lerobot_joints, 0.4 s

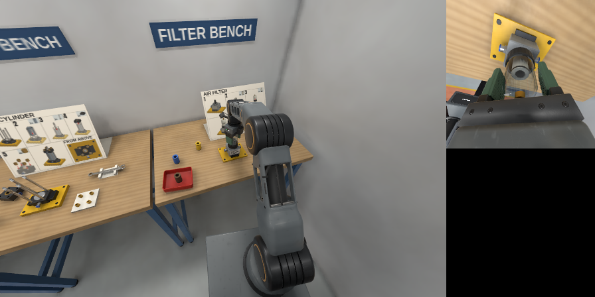R joints -1 38 77 0 65 140, 603 5 118, 0 0 -100, 65 -76 0, 60. Torso joints 530. Camera 19 154 659, 69 -11 -72, -16 -99 0
{"j1.pos": -0.6, "j2.pos": 38.4, "j3.pos": 76.9, "j4.pos": -0.1, "j5.pos": 64.6, "j6.pos": 140.3, "grip.pos": 64, "t1.pos": 530.2}

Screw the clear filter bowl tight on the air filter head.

{"j1.pos": -0.6, "j2.pos": 38.3, "j3.pos": 77.0, "j4.pos": 0.0, "j5.pos": 64.5, "j6.pos": 114.3, "grip.pos": 64, "t1.pos": 530.2}
